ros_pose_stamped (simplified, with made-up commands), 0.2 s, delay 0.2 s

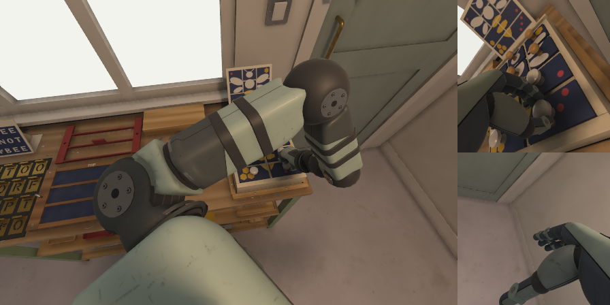R 430 -358 358, 0 0 -100, 100 0 0, 81, tips 13 -10 103, 18 89 104, 3 90 105, -11 90 102. L 476 142 104, -1 0 -100, -31 -95 0, 23, tips 13 -21 104, 20 -56 105, 5 -57 105, -9 -34 55. Base. Head 47 58. Camera 102 48 713, 36 38 -85, 73 -69 0
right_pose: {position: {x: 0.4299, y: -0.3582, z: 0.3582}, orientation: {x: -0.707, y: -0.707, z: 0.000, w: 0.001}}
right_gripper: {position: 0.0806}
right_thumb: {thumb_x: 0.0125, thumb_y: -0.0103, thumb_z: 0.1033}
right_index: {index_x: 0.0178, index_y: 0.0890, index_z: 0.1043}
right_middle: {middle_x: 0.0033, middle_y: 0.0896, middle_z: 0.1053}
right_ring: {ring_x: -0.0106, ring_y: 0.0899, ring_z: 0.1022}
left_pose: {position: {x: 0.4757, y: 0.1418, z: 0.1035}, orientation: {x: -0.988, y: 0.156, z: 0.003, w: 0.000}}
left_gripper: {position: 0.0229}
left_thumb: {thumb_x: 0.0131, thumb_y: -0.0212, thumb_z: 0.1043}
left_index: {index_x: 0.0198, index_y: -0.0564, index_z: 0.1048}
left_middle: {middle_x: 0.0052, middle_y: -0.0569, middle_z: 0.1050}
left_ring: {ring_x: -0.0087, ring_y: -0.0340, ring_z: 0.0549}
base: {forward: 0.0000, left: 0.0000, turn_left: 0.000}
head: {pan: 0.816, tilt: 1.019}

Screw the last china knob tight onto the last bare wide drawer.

right_pose: {position: {x: 0.4293, y: -0.3582, z: 0.3585}, orientation: {x: -0.707, y: -0.707, z: 0.000, w: 0.001}}
left_pose: {position: {x: 0.4753, y: 0.1421, z: 0.1027}, orientation: {x: -0.841, y: 0.542, z: 0.002, w: 0.000}}
left_gripper: {position: 0.0057}
left_thumb: {thumb_x: 0.0157, thumb_y: -0.0482, thumb_z: 0.0939}
left_index: {index_x: 0.0182, index_y: -0.0442, index_z: 0.1015}
left_middle: {middle_x: 0.0047, middle_y: -0.0437, middle_z: 0.0997}
left_ring: {ring_x: -0.0087, ring_y: -0.0340, ring_z: 0.0509}
head: {pan: 0.814, tilt: 1.018}
